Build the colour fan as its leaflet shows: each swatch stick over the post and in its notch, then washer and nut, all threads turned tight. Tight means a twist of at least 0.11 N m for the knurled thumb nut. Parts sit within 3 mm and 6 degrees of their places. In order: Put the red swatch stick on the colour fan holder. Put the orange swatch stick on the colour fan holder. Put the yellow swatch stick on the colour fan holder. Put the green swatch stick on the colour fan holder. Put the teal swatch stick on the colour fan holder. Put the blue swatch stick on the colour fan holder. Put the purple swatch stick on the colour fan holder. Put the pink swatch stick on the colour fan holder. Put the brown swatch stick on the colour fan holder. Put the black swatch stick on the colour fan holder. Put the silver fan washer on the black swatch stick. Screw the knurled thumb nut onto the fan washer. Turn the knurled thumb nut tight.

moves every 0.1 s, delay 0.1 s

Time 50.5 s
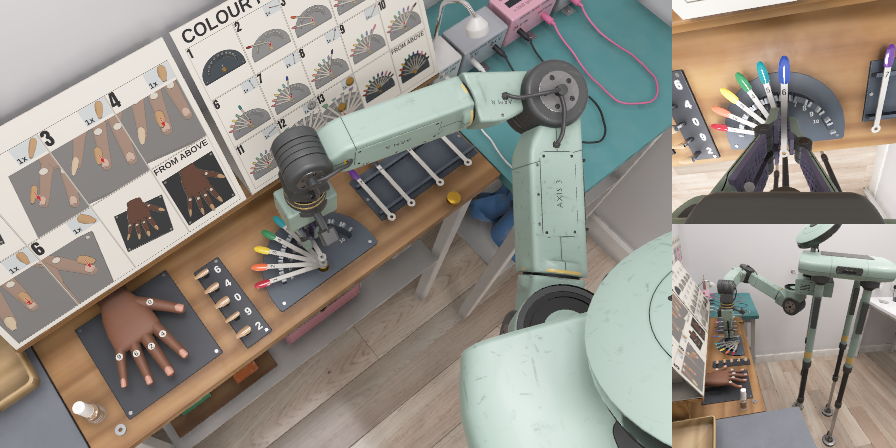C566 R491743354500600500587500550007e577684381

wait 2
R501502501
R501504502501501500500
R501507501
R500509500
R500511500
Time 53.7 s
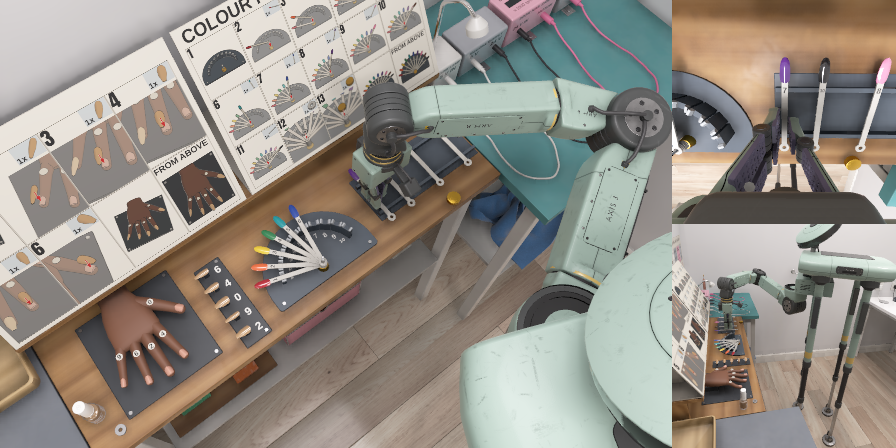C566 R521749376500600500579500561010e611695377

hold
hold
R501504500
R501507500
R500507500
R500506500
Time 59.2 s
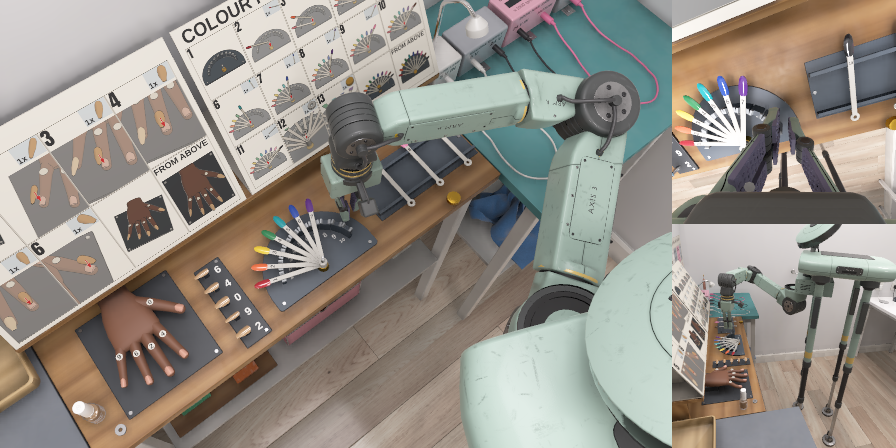C566 R512740370499600500592501538010e602691379

R542500533500490499500
R543500534500489500500e540512485
R544501534500489500500e539499479
R544501534500490499500e535495478
R537506529501491499500e527505484
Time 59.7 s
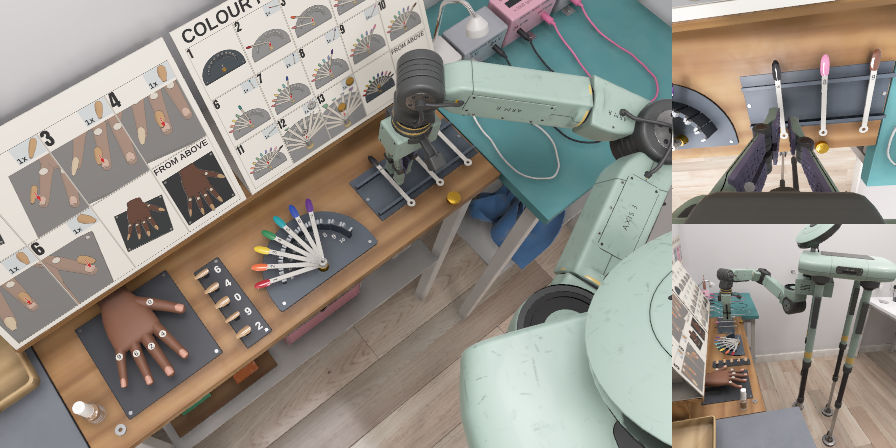C566 R536740388499600499583501556010e624694370

R527517521501493499500
R516521513500496499500
R506517505
R501510500
R500505500501500500500
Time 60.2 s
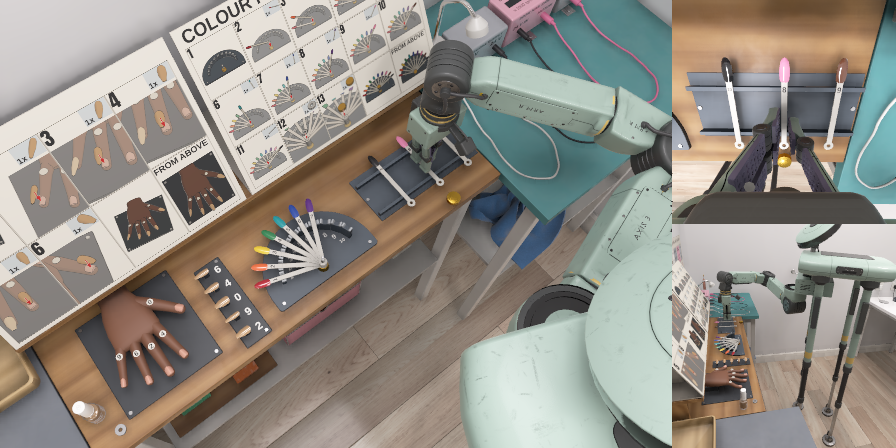C566 R544749394500600499579500561010e629701368

hold
hold
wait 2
R500504499
R500507499
R500508500
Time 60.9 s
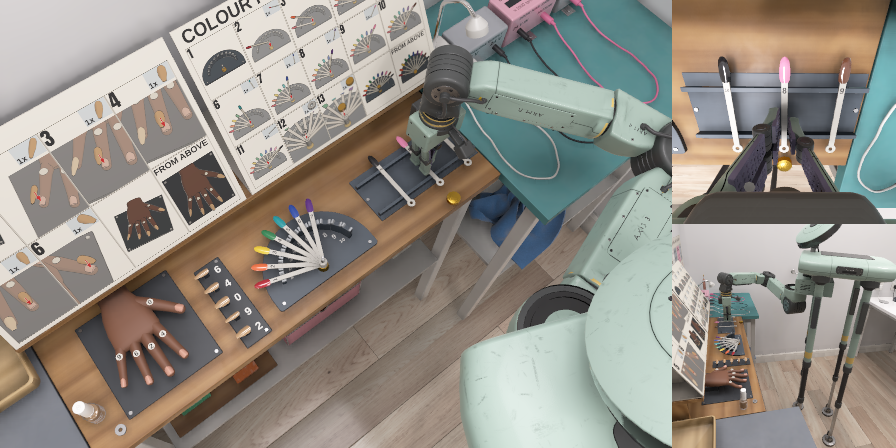C566 R544750394500600500579500561010e630701368

R500506500
hold
R500501500
hold
hold
R500500500500500500490
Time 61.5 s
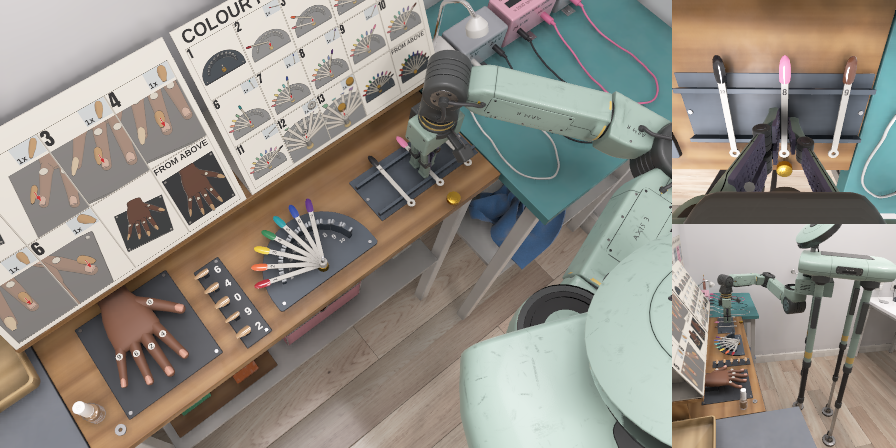C566 R544752394500600500579500561010e630702368

hold
hold
hold
hold
hold
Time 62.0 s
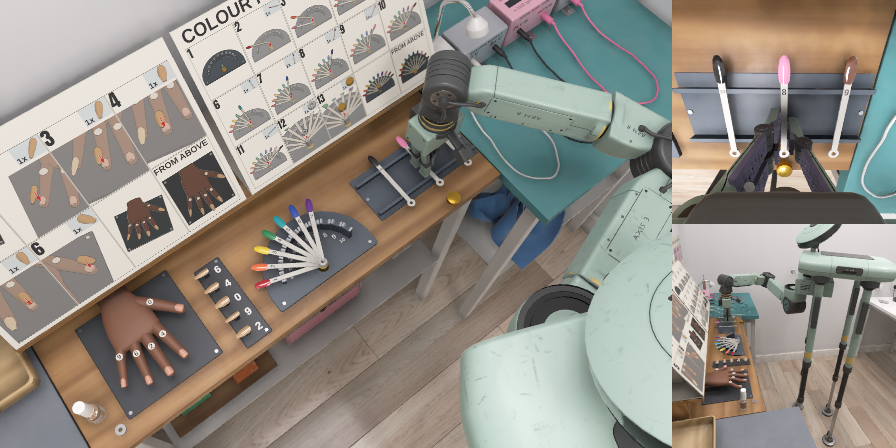C566 R544752394500600500579500561007e630702368

R500499500
R500492500
R499484499500501500500
R491476493500504500500
R481472485500508500500
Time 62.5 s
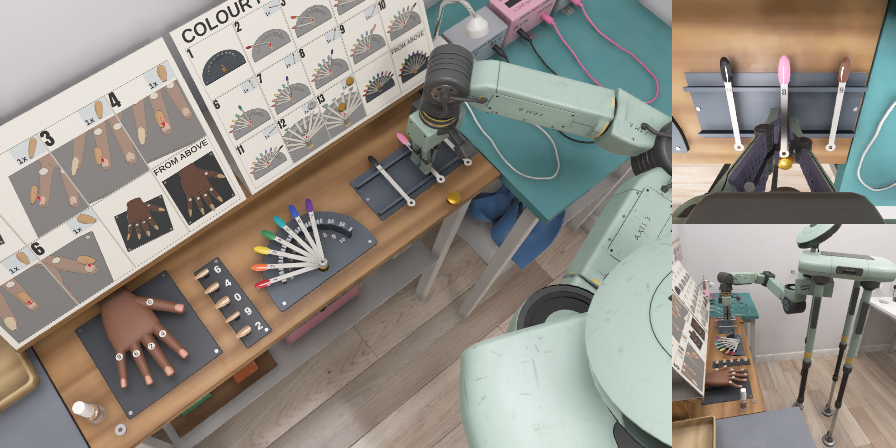C566 R542746393499600500581500559007e628699368

R471481476500512499500
R463492470499515500500
R460499468499517500500
R460500467500517500500
R460500467500517501500
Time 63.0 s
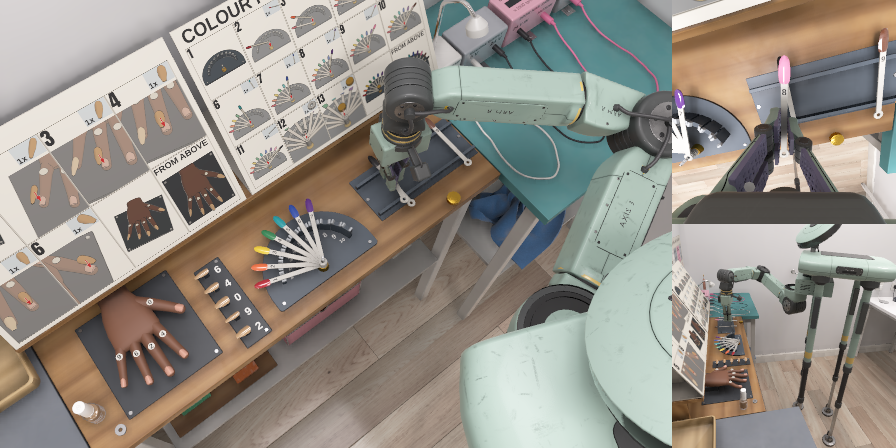C566 R523740377501600500594499535007e613688374

R460500467500517501500
R460500468500517501500e458496513
R461500469499517501500e458502513
R465502472499515501500
R472503477500512500500e467499506
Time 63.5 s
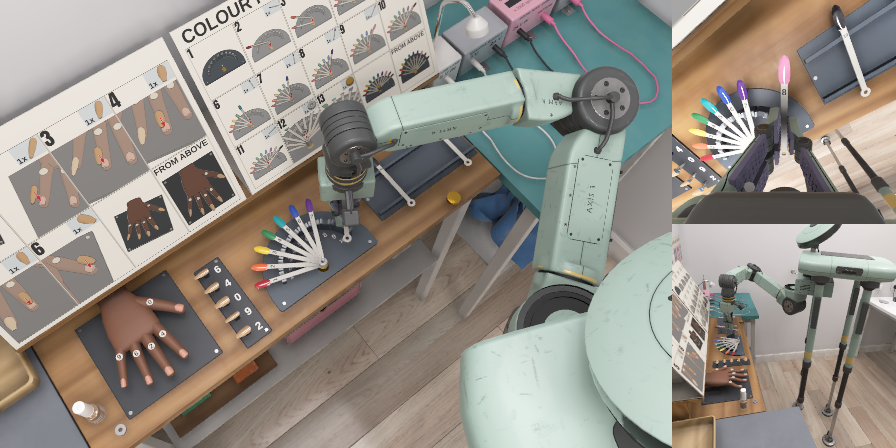C566 R502741360501600500600499504007e590684380

R482505485500508501500e478508506
R491506492500504501500e489512506
R497504497
hold
hold
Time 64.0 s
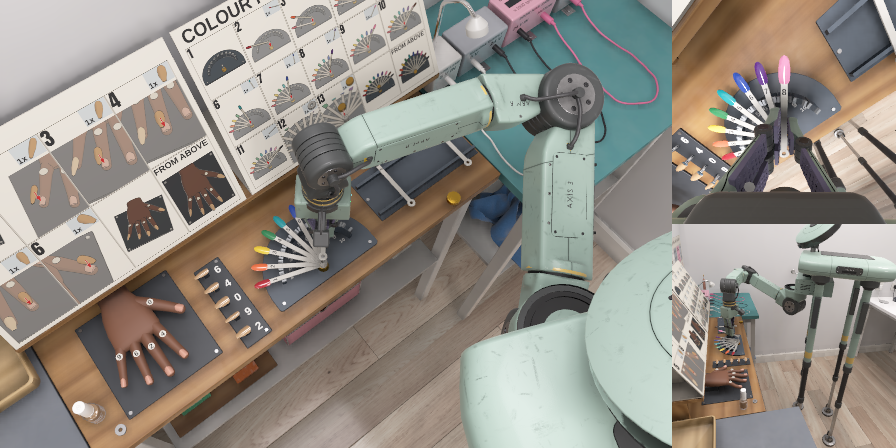C566 R497743356500600500600500497007e584687382

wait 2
R500502500500501500500
R500504500
R500506500
R500507500
R499508500
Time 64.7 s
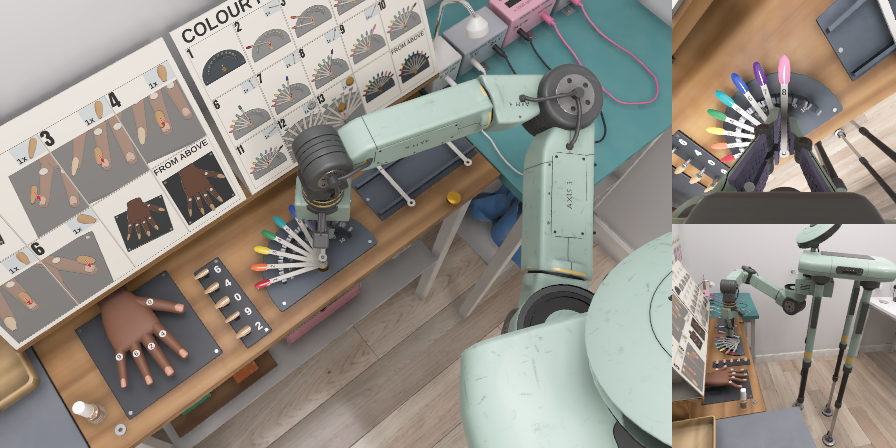C566 R497745356500600500600500496007e584688382

R499508500
hold
R500501500
hold
hold
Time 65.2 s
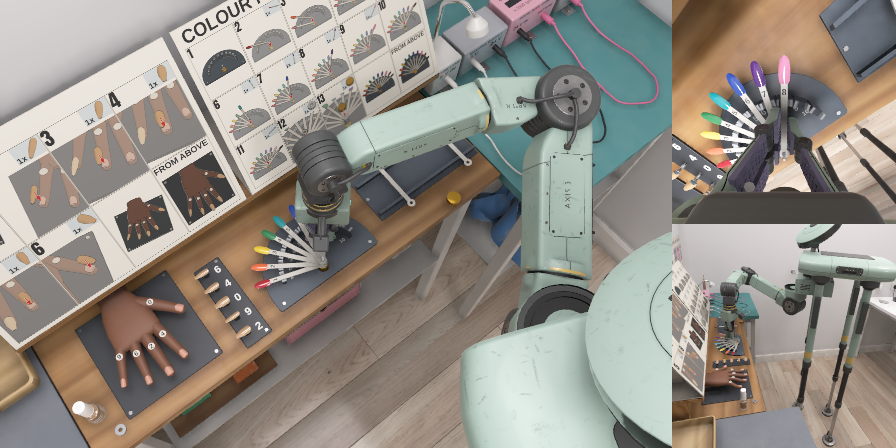C566 R497747356500600500600500496007e583689383

R500500500500500500510
R500500500500500500503
hold
hold
R501496501
R502488502
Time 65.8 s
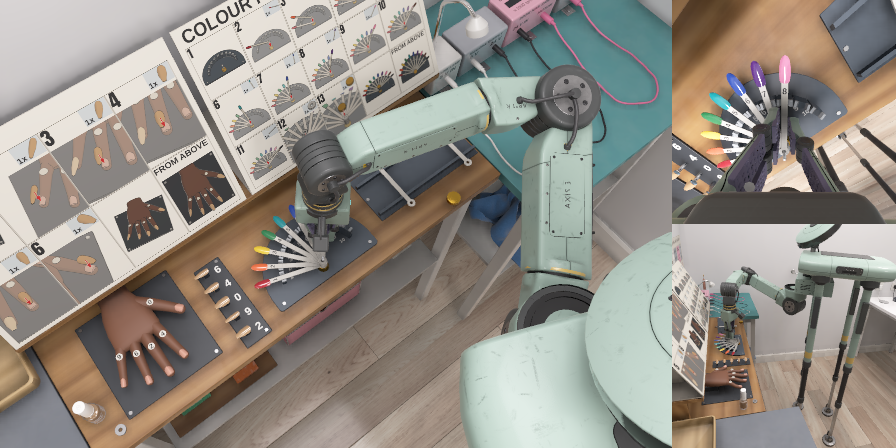C566 R497747356500600500600500496010e584689382

R510483509500497500500
R525484520500491500500
R537490529499488500500
R543496534500486500500
R543500535500486499500
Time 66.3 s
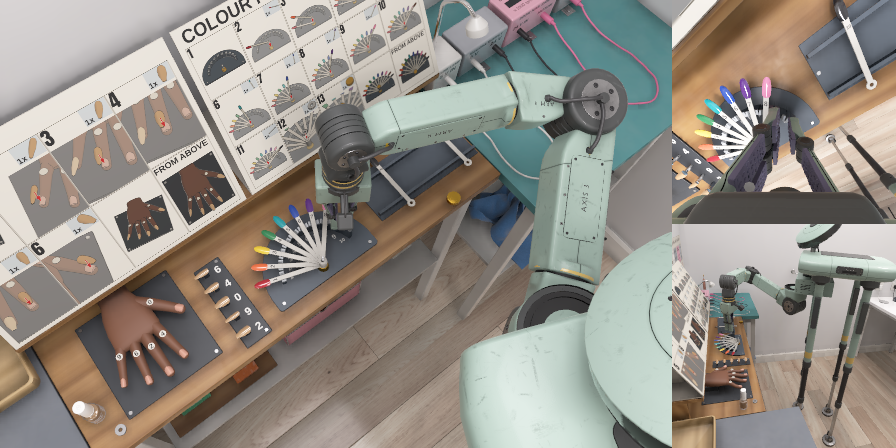C566 R509740366499600500600501509010e601692380

R543501535500485499500
R543501535500485499500e541501482
R543500534500486499500e539496479
R544499535501486500500e537496477
R544501536500486500500e533497478
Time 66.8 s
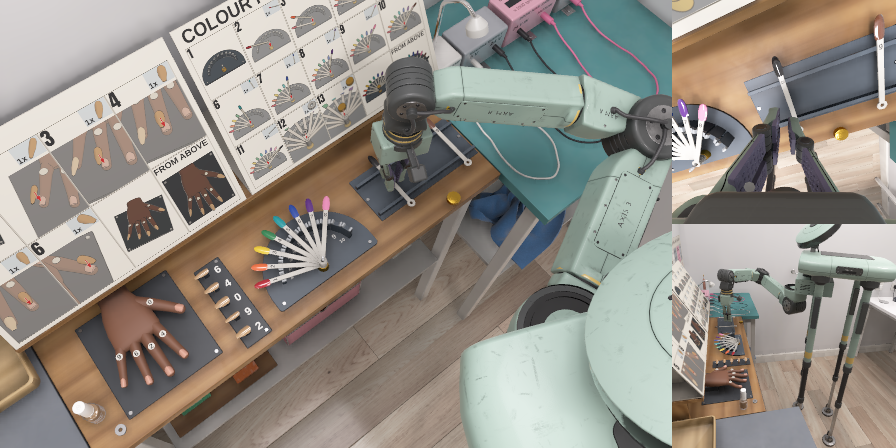C566 R533740385500600500593501536010e623695371

R543501535500486499500e527503482
R543501535501485499500e523510485
R537507530501487500500e517513489
R529516524500490500500
R518520515500494499500
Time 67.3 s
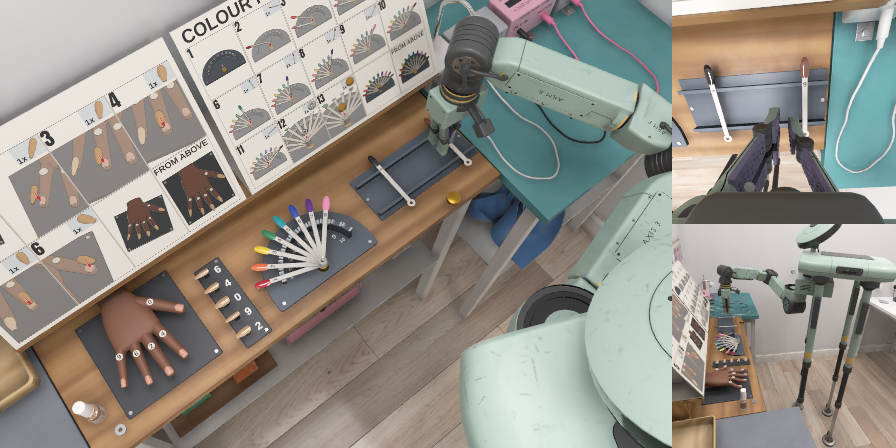C566 R555742403499600499581501558010e635700363

R507518506
R501511501
R499505500501500500500
hold
R500500499
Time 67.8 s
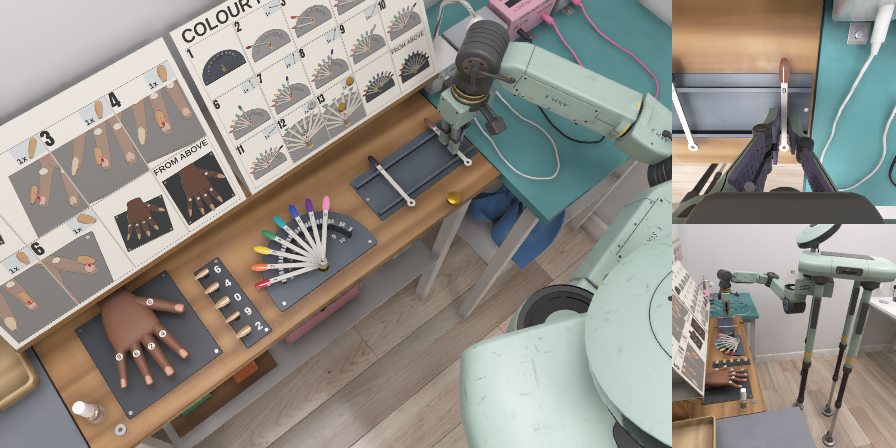C566 R558749405500600500579500561010e636703363

hold
hold
hold
R500504500
R500507500
R500508500500499500500
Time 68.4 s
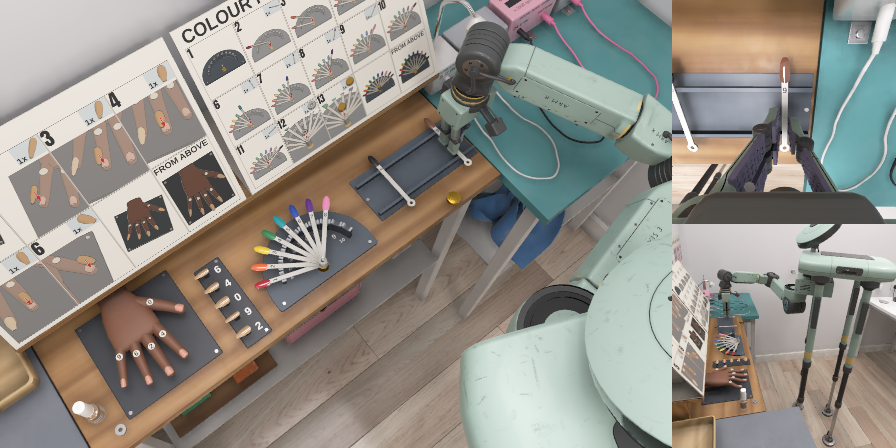C566 R558750405500600500579500561010e636704363

R500506500
R500503500
hold
hold
R500500500500500500490
hold
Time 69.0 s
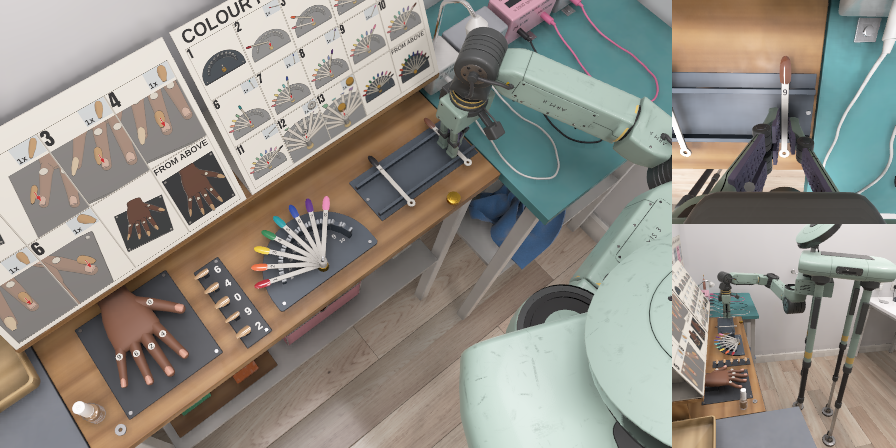C566 R558752405500600500579500562010e636705363

hold
hold
hold
hold
R500496500
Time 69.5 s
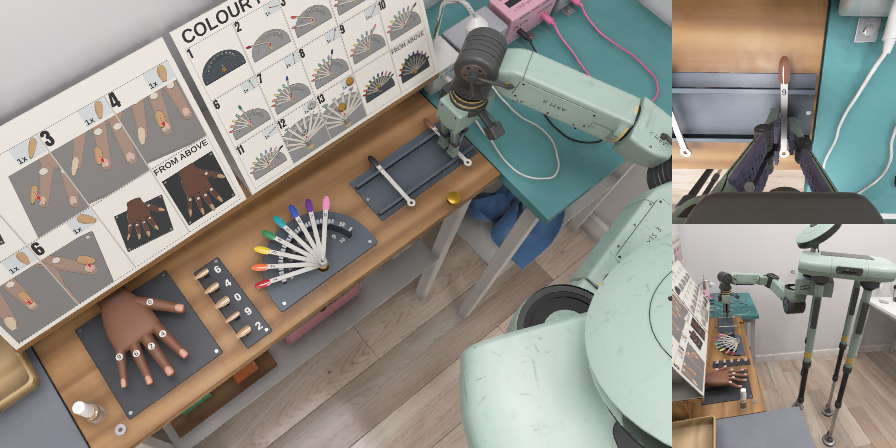C566 R558752405500600500579500562007e636705363

R500489500
R496480496500502500500
R488473490500506500500
R478475482500511500500
R470487474500515500500
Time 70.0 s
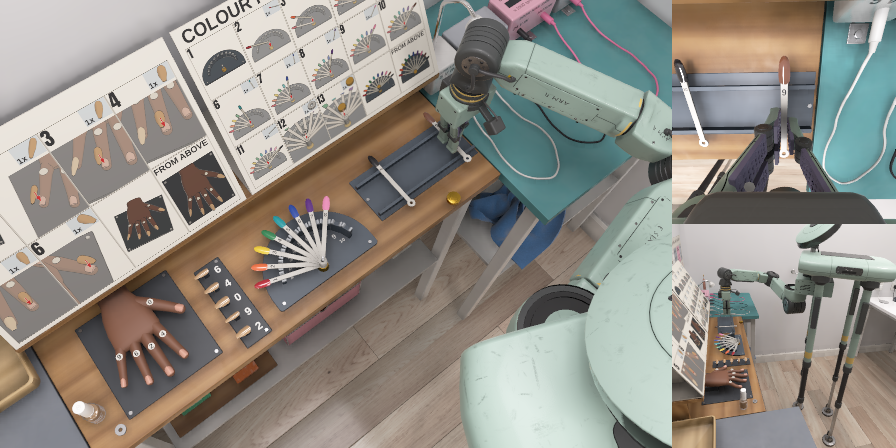C566 R554742402500600500583500556007e633698364

R466496471500517500500
R463499469499517500500
R463500469499517500500
R465501470500517501500
R465500469500518501500
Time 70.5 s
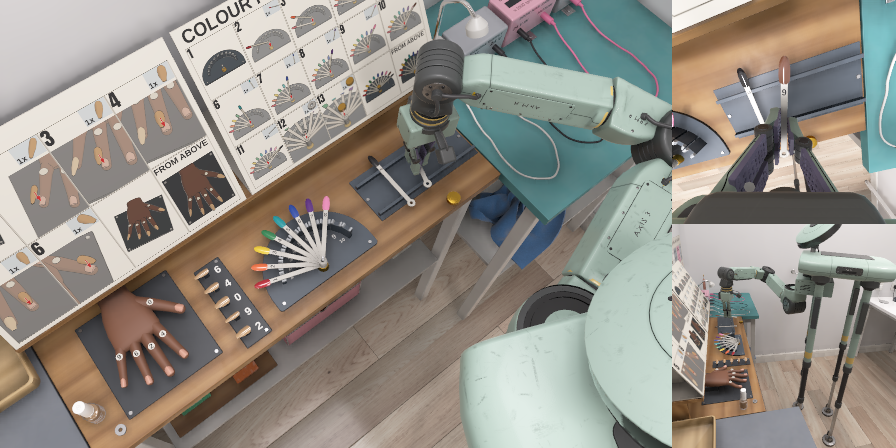C566 R535740386501600500596499528007e622690370

R464500469499518501500
R464500470499517501500
R463500469500518501500e465496515
R464500469500518500500e462498515
R464500470499517500500e461501514
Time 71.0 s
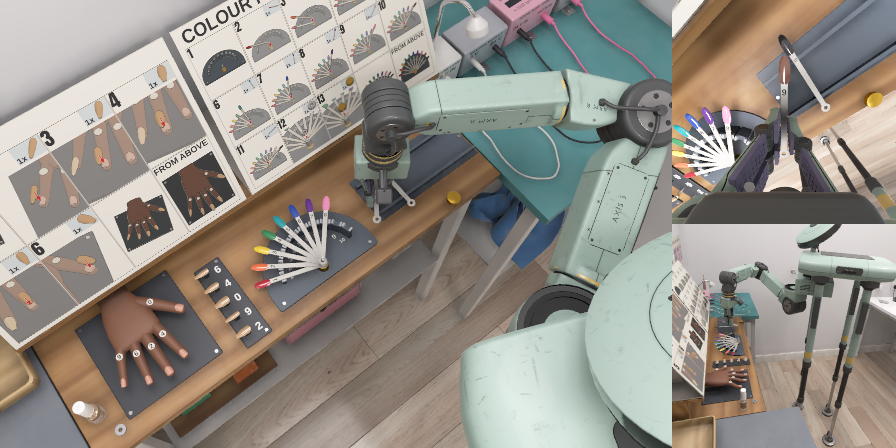C566 R516740369500600501600500495007e603684377

R468500473500516501500e463504512
R472502476500514501500e468501508
R479504482500510501500
R487506489500506500500
R495505495500503500500
